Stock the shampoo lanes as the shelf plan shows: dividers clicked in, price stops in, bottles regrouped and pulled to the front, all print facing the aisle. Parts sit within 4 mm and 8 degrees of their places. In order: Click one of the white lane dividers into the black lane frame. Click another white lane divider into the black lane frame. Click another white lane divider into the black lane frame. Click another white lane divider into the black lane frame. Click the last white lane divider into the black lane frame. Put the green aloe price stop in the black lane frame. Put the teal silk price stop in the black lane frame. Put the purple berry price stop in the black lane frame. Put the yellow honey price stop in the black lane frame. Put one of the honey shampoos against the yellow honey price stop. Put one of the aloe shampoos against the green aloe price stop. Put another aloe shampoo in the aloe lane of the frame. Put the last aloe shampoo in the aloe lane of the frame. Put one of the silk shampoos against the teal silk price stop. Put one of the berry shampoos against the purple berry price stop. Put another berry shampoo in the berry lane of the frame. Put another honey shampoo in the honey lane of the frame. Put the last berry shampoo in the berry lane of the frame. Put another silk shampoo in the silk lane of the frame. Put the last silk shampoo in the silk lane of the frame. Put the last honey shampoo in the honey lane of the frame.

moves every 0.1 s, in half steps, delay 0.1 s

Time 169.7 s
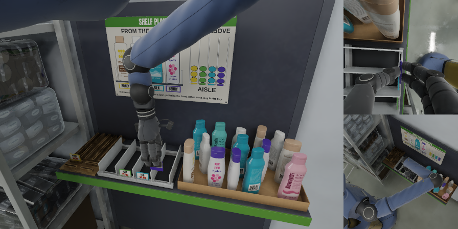C526 R484623400512599494476497403000t500490675i515510677m485509678e551475367

R501546498e502542501
R496520500e499520502
Re500502500
hold
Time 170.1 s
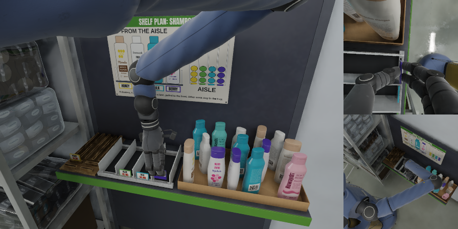C526 R485631400513599493476497403000t500490675i515510677m485509678e552484365

Rt500525487i500479490
hold
R498500499
R499504497
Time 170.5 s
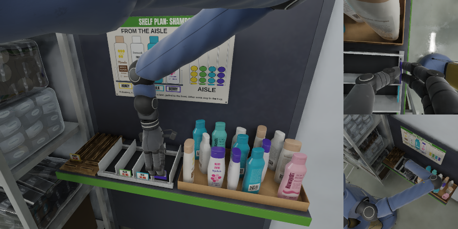C526 R485631400513599494476497403000t500489675i515510677m485509678e552484365

R502508494
R500508496
R499508497
R497510498
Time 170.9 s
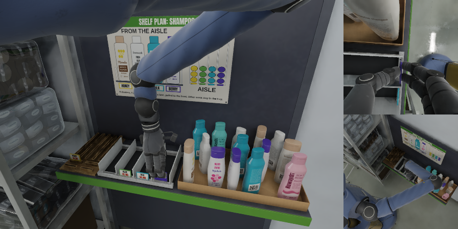C526 R486633400513599494476497403000t500489675i515510677m485509678e553485365

R497510498
R498510499
R498512499
R497514501
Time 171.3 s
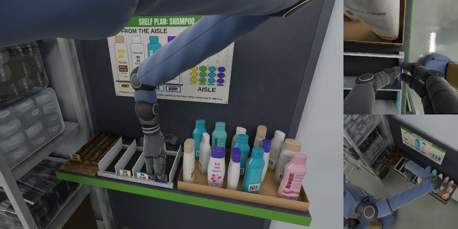C526 R486636400513599493476497403000t500490675i515510677m485509678e552487366

R499514502
R499508502
R497502501
hold
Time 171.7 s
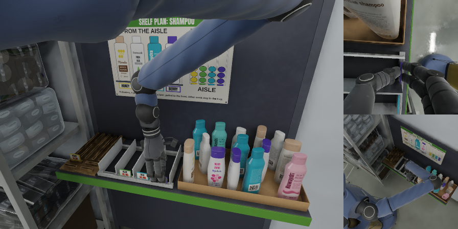C526 R486639400513599493476497403000t500490675i515510677m485510678e552489366

hold
Rt500513494i500489495m500488495
R497498501t500499500i500499500m500499500
Rt500498500i500501500m500501500
Rt500498500i500503500m500502500
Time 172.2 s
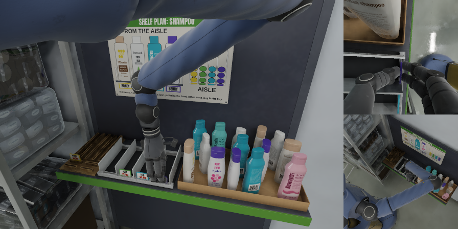C526 R486639400513599493476497403000t500488676i515510678m485511678e552489366

Rt500497500i500504500m500503500
Rm500503500
hold
Ri500501500m500503500
Rt500499500i500501500
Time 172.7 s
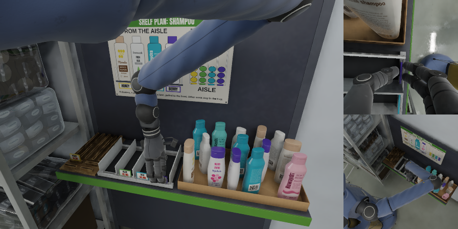C526 R486639400513599494476497403007t500485676i515514678m485514678e552489366

Rt500498500i500502500
hold
R498496499
R498494499
R497494498
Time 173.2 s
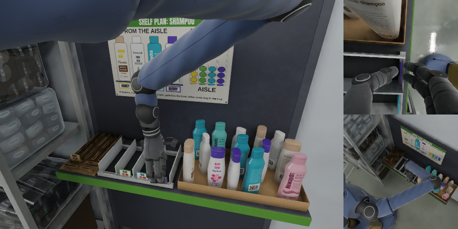C526 R486639400513599494476497403011t500483676i515516678m485516678e552489366

R497482498
R497464498
R481450504
R456448513501502503500e483472520
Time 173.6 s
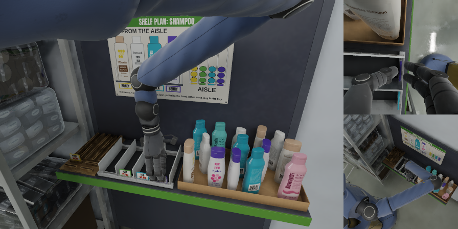C526 R486635400513599494476497403012t500483676i515516678m485516678e552487365

R426458524
R402478535501500503500
R390492539502500504500
R387498537502500504500e424514556
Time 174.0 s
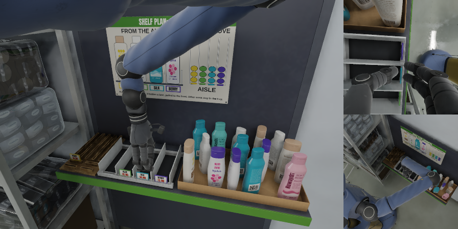C526 R471627405511599494475497403012t500483676i515516678m485516678e544483373

R388498536502500504500
R388496536502500504500
R390496535504500505500
R388498536504500505500e421518543
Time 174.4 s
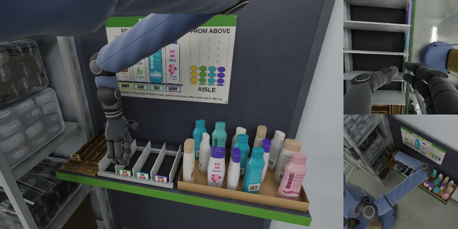C526 R447627414508600495475498403012t500483676i515516678m485516678e526486385

R388498536504500505500e418514540
R387498537e415514537
R388498538502500504500e413518533
R387498537504500505500e415520529
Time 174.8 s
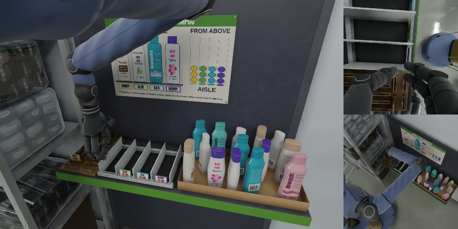C526 R422627422505600497475499403012t500482676i515516678m485516678e507489394

R389496537504500505500e416512525
R393508532504500505500
R404506532504500505500
R428510523
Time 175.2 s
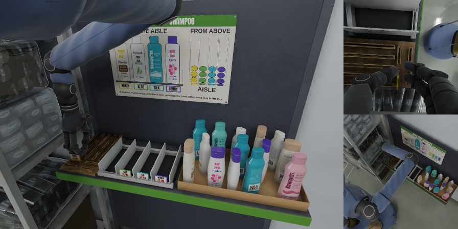C526 R398627431502600499475499403012t500482676i515516678m485516678e488493400

R456508513
R482504503
hold
R501498498502500501500
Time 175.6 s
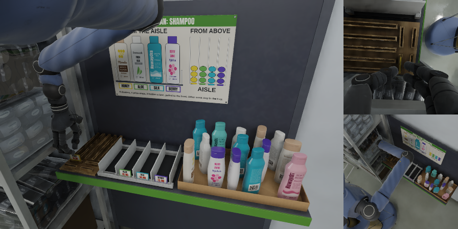C526 R388629434501600499475500403012t500482676i515516678m485516678e478496402

hold
R501510498
R504530500501500503500
R504540500
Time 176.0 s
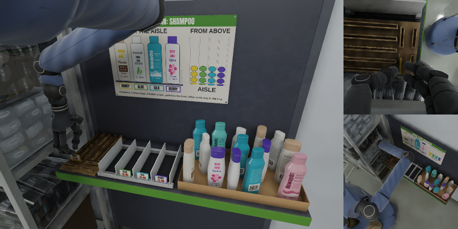C526 R388630434500600500475500403012t500482676i515516678m485516678e479496402

R503534499
R498520496
R497506498
hold
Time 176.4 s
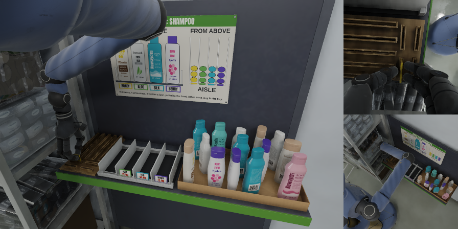C526 R389638435499600500475500403012t500482676i515516678m485516678e480502401

R498498499
hold
Rt500504501i500496501m500494500
hold
Rt500504500i500495500
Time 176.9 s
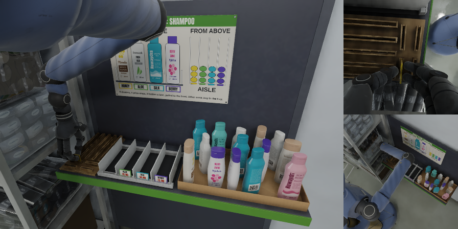C526 R389638435499600500475500403008t500484677i515515678m485514679e480502401

Rt500506500i500494500m500494500
Ri500494500
Rt500505498i500496498m500495498
Rt500515492i500488494m500487493
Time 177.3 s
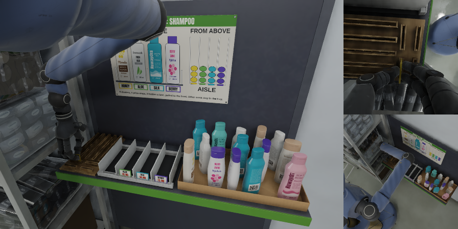C526 R389638435499600500475500403001t500487678i515511679m485510680e480502401

Rt500525485i500481489m500479488
Rt500527484i500479489m500477488
Rt500527484i500478489m500476488
hold
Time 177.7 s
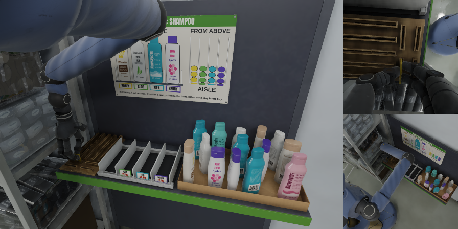C526 R389638435499600500475500403000t500489676i515510677m485509678e480502401

R498486499
R498468499e501476503
R497446498
R497426498
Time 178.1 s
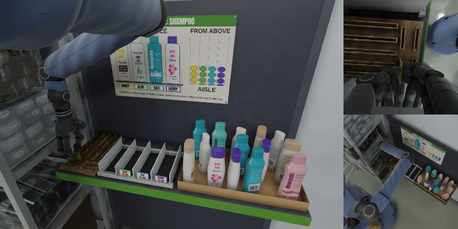C526 R389633435499600500475500403000t500490676i515510677m485509678e480499402

R510426492
R531444481
R555466469498500499500
R580484456
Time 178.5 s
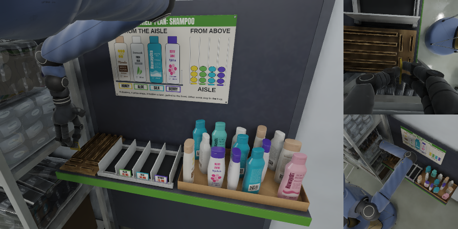C526 R394620432499600501475501403000t500490676i515510677m485509678e486490401

R597496450496498500500e593488473
R602498446
R600498447496500500500
R595502446496500500500
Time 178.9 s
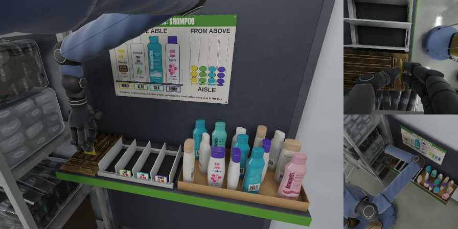C526 R415619421499600499476499403000t500490676i515510677m485509678e506486395

R577514456496498500500e573506466
R552536469
R527550484
R509554494
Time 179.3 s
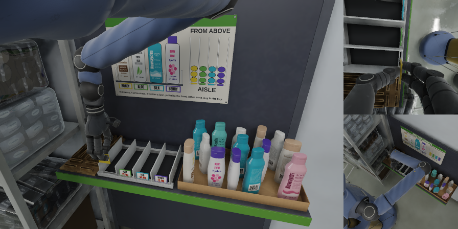C526 R430625413499600497477497403000t500490676i515510677m485509678e522488388

R499538497
R497516498
R498500499
hold
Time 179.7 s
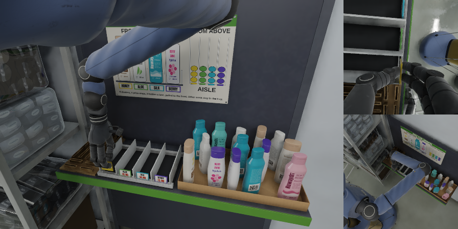C526 R431632413499600497477497403000t500490676i515510677m485509678e522494387

hold
R500504500
R504510500501500503500
R503512499e514506492
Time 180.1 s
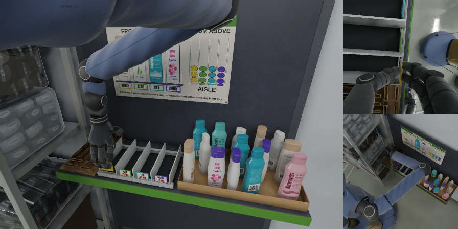C526 R432632413499600497477497403000t500490676i515510677m485509678e522494387

R501510498
R497508498
R497510498
R497512498
